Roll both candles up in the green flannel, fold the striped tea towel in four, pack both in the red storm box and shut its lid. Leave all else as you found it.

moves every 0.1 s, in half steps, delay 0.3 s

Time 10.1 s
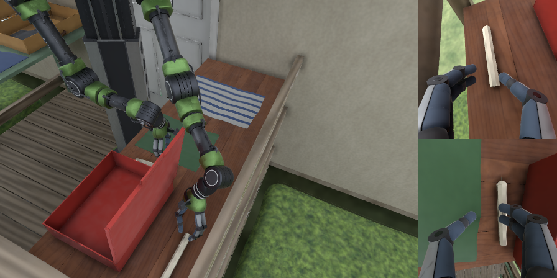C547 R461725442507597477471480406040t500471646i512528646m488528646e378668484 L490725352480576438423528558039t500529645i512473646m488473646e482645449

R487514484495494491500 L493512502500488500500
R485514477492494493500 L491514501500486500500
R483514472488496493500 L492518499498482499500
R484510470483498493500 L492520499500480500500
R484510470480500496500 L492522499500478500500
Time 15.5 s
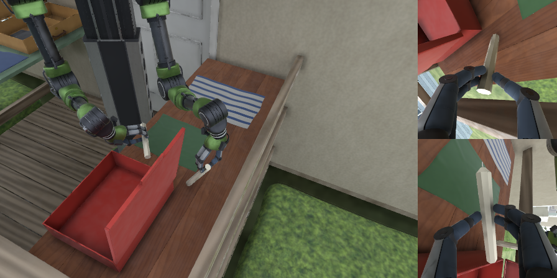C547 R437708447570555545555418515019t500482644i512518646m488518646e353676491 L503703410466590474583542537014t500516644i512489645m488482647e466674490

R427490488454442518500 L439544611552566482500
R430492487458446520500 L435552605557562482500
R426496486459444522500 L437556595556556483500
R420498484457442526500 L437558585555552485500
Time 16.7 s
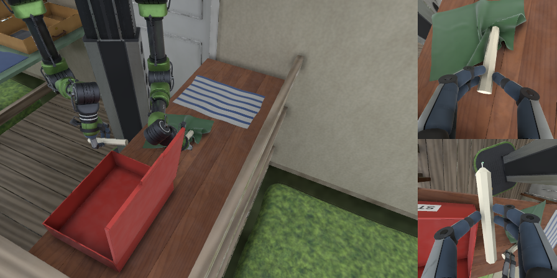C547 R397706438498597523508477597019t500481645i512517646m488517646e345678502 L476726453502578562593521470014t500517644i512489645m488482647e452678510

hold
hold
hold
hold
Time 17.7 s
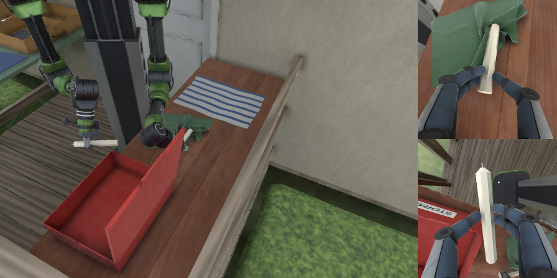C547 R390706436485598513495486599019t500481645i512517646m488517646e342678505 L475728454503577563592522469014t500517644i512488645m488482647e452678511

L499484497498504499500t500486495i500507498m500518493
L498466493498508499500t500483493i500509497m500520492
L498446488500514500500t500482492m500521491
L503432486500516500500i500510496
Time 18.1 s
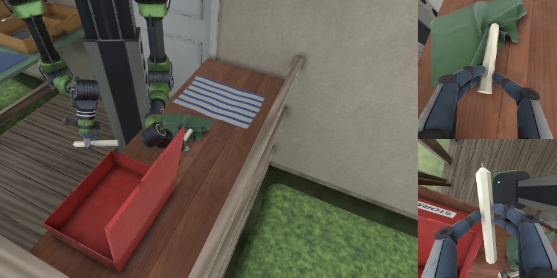C547 R391706436485598513495486599019t500481645i512517646m488517646e342678505 L475728454503577563592522469014t500517645i512488645m488482647e452678510

L522424487503518499500
L543420489503520499500
L569424495505518498500
L588432500508516497500
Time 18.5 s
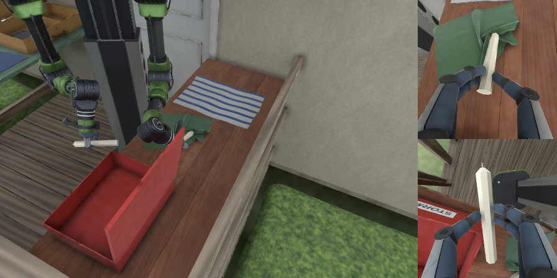C547 R391706436485598513495486599019t500481645i512517646m488517646e342678505 L476718452509577563589522461013t500516644i512489645m488482647e452678510

L605446507509512495500
L613462512509506495500
L619480515509500495500
L621496515509496495500
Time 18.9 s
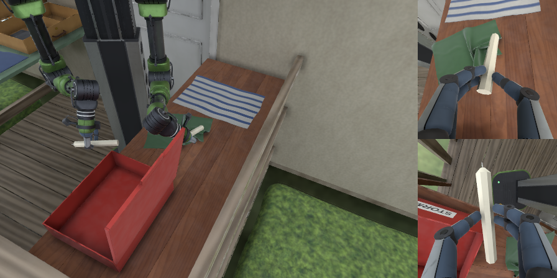C547 R391706436485598513495486599019t500481645i512517646m488517646e342678505 L486708451515576564586522454013t500516644i512489645m488482647e453678508

L618512512509494493500
L614526506509494493500
L607540495509492493500
L599550489509492493500
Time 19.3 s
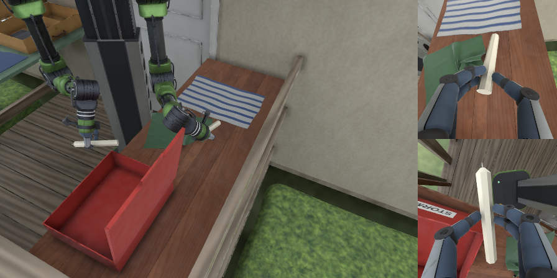C547 R391706436485598513495486599019t500481645i512517646m488517646e342678505 L505705453516572567587522455013t500516644i512489645m488482647e455678505

L581550485509494495500
L563542488506496496500
L538526491
L519514497
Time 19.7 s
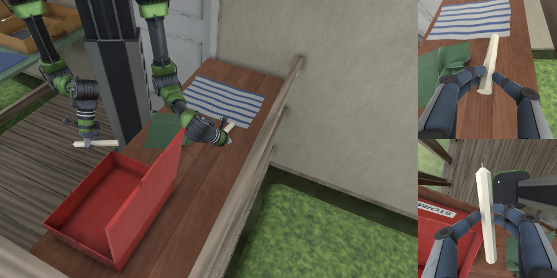C547 R391706436485598513495486599019t500481645i512517646m488517646e342678505 L524712453515567572589522461013t500516644i512489645m488482647e461676496

hold
hold
hold
L499514497505500498500t500483493i500508496m500522490
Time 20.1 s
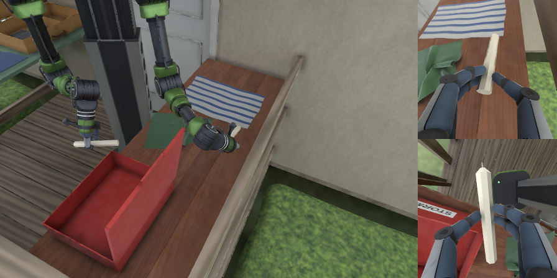C547 R391706436485598513495486599019t500481645i512517646m488517646e342678505 L529715452515566573590522462013t500516644i512489645m488482647e464675493

L500532494510500497500
L501554486514500497500
L503570482518502498500
L503572482518502498500
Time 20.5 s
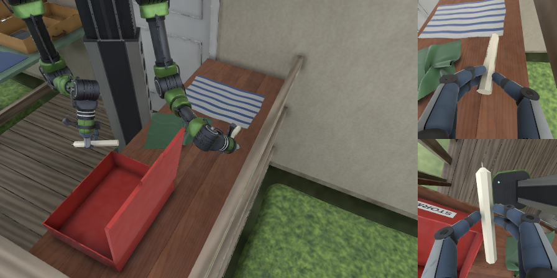C547 R391706436485598513495486599019t500481645i512517646m488517646e342678505 L529718451516564575590522462013t500516644i512489645m488482646e464675492

L501568486515502500500
L502556490
L500544496504502500500
L498534499
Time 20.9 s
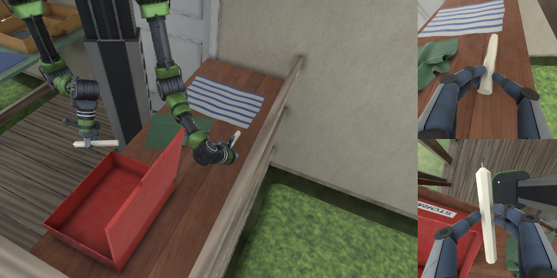C547 R391706436485598513495486599019t500481645i512517646m488517646e342678505 L530728448517557581590525464013t500516644i512490645m488483646e467672485

L499528502t500487495i500506498m500516494
L499518502500500500500t500495498i500502499m500506498
Lt500501500i500499500m500499500
Lt500502500i500498500m500498500
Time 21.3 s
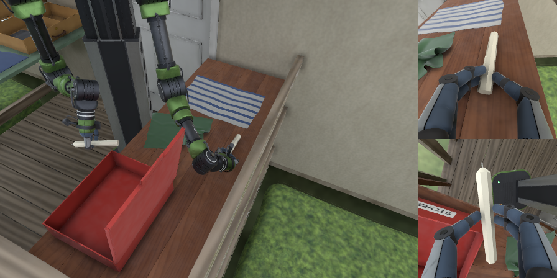C547 R391706436485598513495486599019t500481645i512517646m488517646e342678505 L530735447517555582590525464014t500516645i512489645m488483646e468670481

L499500502t500503500i500496500m500497500
Lt500504500i500495501m500496500
Lt500511500i500485501m500490499
Lm500492500
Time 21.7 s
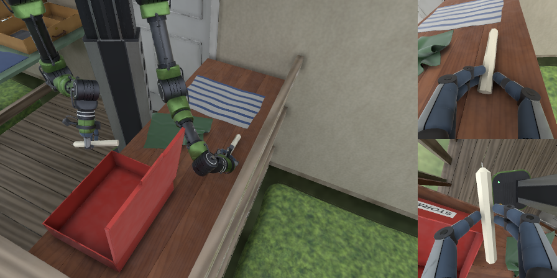C547 R391706436485598513495486599019t500481645i512517646m488517646e342678505 L530736447517555582590525464018t500519645i512488645m488480647e469670480

Li500489501
Lt500503501i500494501
hold
hold
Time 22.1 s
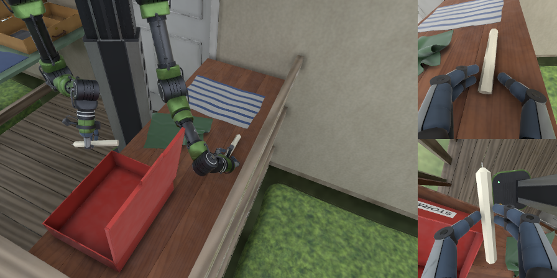C547 R391706436485598513495486599019t500481645i512517646m488517646e342678505 L530736447517555582590525464039t500529645i512474646m488472647e469670480

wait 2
L499496502
L498482499
L496464499t500504500i500496500m500496500
L491442501495498502500t500512500i500487500m500488500
L483426506491494505500t500518500i500481500m500481500
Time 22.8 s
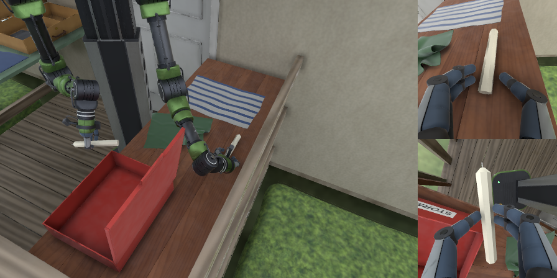C547 R391706436485598513495486599019t500481645i512517646m488517646e342678505 L530736447517555582590525464042t500530646i512472647m488471647e469670480

L471430519483490510500
L459444533474484516500
R499498502498500499500t500512495i500490496m500491497 L453458544469480520500
L449468549466480521500
